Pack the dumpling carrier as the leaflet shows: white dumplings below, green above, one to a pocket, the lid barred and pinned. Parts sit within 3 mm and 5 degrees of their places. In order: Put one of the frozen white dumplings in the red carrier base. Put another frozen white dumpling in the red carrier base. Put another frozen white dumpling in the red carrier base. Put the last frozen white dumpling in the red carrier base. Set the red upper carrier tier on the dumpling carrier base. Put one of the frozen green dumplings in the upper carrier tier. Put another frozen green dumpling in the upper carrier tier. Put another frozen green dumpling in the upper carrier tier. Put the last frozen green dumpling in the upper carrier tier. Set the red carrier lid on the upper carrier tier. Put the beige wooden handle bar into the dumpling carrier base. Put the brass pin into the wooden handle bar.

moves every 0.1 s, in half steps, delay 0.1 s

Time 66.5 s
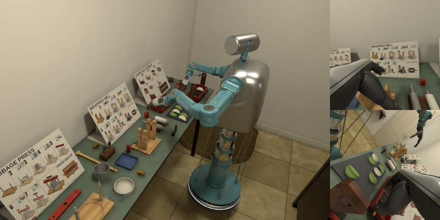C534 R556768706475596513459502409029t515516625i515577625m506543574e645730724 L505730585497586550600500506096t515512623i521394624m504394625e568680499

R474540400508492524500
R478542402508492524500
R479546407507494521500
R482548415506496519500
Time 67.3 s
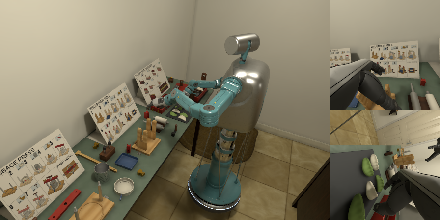C534 R546784674451585518466500406029t515516625i515577625m506543574e644742708 L505730585497586550600500506096t515512623i521394624m504394625e568680499

hold
hold
R502516501
R504532502502500501500
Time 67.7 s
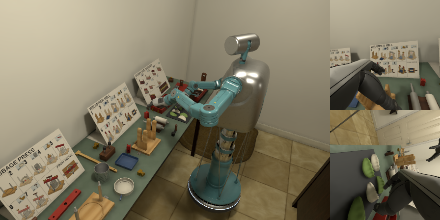C534 R546785673450585518466500406029t515516625i515577625m506543574e644743707 L505730585497586550600500506096t515512623i521394624m504394625e568680499

R502538501
R501534503
R499526502
R500518500
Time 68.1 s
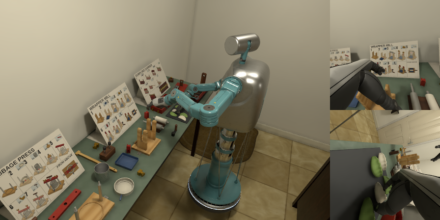C534 R547793673450585519466501406029t515516625i515577625m506543574e645744706 L505730585497586550600500506096t515512623i521394624m504394625e568680499

R500510500
hold
hold
hold
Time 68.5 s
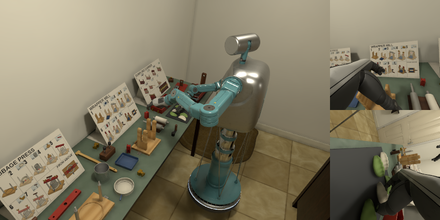C534 R547793673450584519466501406029t515516625i515577625m506543574e645744706 L505730585497586550600500506096t515512623i521394624m504394625e568680499

R502504501
R502502501t501503500i501497500
Rt501505500i501495500
hold
Rt500505500i500495500
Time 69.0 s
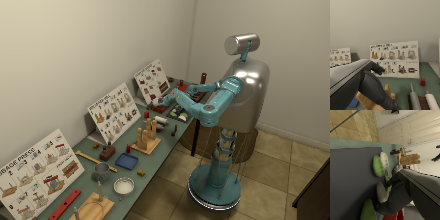C534 R547793673450584519466501406025t515519625i515575625m506543574e645744706 L505730585497586550600500506096t515512623i521394624m504394625e568680499

Rt500505500i500495500
Ri500495500
Rt501502499i501497499
Rt501503499i501496499m500500498
Rt501505499i501494499m500500497
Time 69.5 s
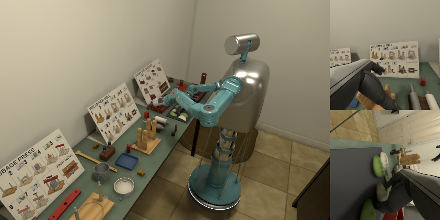C534 R547793673450584519466501406022t515521624i515573625m506543573e645744706 L505730585497586550600500506096t515512623i521394624m504394625e568680499

Rm500500497
R500500500m500500497
R500494500
R500486500
R501470503
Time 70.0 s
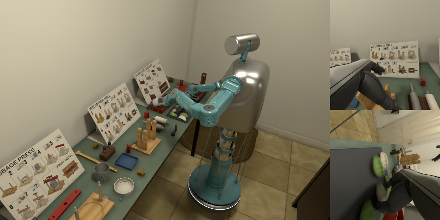C534 R547793673450585519466501406022t515521624i515572625m506543570e645744706 L505730585497586550600500506096t515512623i521394624m504394625e568680499

R505458503
R529454505
R555456510
R581462516
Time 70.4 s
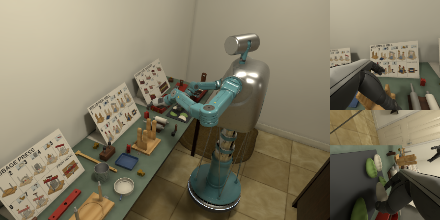C534 R551784674450585519466501406022t515521624i515572625m506543569e650742710 L505730585497586550600500506096t515512623i521394624m504394625e568680499

R594468522
R599474530501500498500e593476538
R598478536504502497500
R595482543508502497500
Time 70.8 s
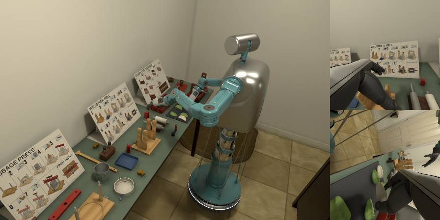C534 R568778678450585519466501406022t515521624i515572625m506543569e664739717 L505730585497586550600500506096t515512623i521394624m504394625e568680499

R590484552511502496500
R582488563512504495500
R572492574512504495500
R561496584512504495500
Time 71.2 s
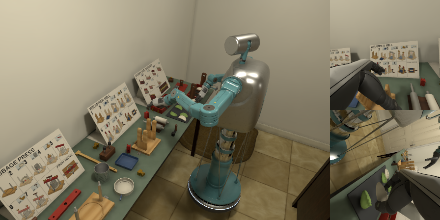C534 R589774691453584527463510407022t515521624i515572625m506543569e685722729 L505730585497586550600500506096t515512623i521394624m504394625e568680499

R550498592513504496500
R535502600514504494500
R521506605513504493500
R507510606512506495500
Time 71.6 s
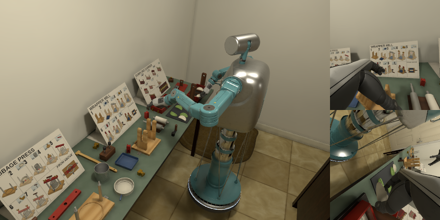C534 R599774711458583536462520410022t515521624i515572625m506543569e690702737 L505730585497586550600500506096t515512623i521394624m504394625e568680499

R495512605512504495500
R486512600509504496500e490506502
R480512593508502497500
R480512571
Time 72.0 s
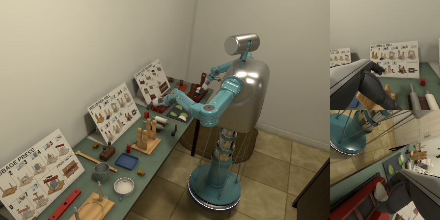C534 R598776733462582543460527413022t515521624i515572625m506543569e688701738 L505730585497586550600500506096t515512623i521394624m504394625e568680499

R482508549
R490504524
hold
R500500500
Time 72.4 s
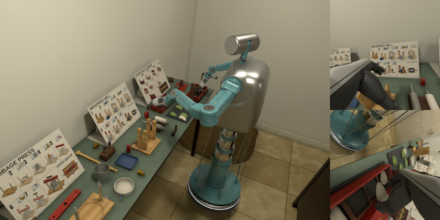C534 R595778742462581544460528413022t515521624i515572625m506543569e686704738 L505730585497586550600500506096t515512623i521394624m504394625e568680499

hold
R500504500
R500518500
R500534500498502499500
R500540500
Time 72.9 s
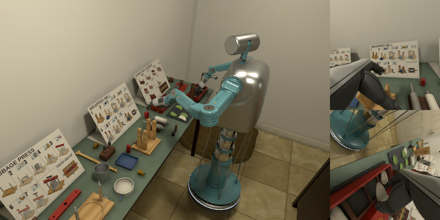C534 R595780742462581544460529413022t515521624i515572625m506543569e686707737 L505730585497586550600500506096t515512623i521394624m504394625e568680499

R500536500
R500528500
R498522499t500504500i500496500m500500499
R499512502t500501500i500499500
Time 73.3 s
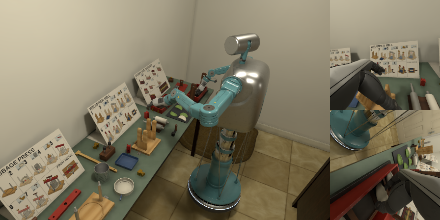C534 R595788742462582544459528413022t515521624i515572625m506543569e684712735 L505730585497586550600500506096t515512623i521394624m504394625e568680499

R500504500t500499500i500501500m500500501
Rt500499500i500502500m500500501
Rt500499500
hold
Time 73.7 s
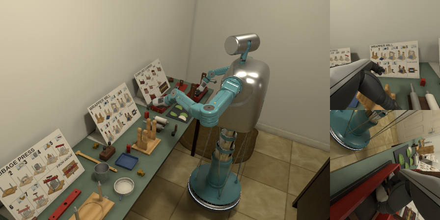C534 R595788742462581544459528413024t515519625i515573625m507543569e684712735 L505730585497586550600500506096t515512623i521394624m504394625e568680499

Ri500502500
R500500500495502502500
R500500500488504505500i500503500
R502498501482506509500
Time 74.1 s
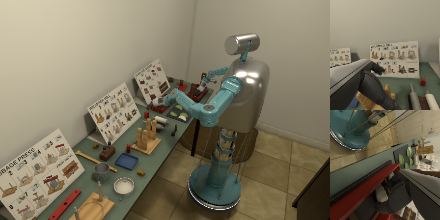C534 R595788742462582543459527413024t515519625i515573625m507543569e684712735 L505730585497586550600500506096t515512623i521394624m504394625e568680499

R502496501477506511500i500501500m500500502
R500494500473506513500m500500503
R497496496472504515500m500500504
R495496493472502515500
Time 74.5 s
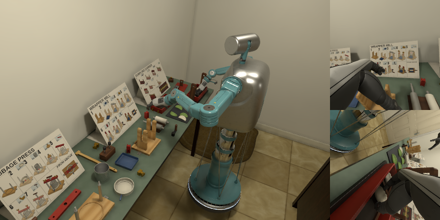C534 R595788742457585531453509412025t515519625i515575625m507543571e686713734 L505730585497586550600500506096t515512623i521394624m504394625e568680499

R494498490475502514500
R495498493481500511500
R496500496488500505500
hold
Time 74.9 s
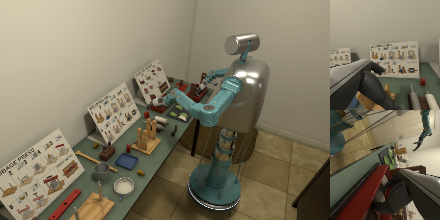C534 R594787740449584517453489413025t515519625i515575625m507543574e686719730 L505730585497586550600500506096t515512623i521394624m504394625e568680499

R499500497499500502500
hold
hold
R501500498
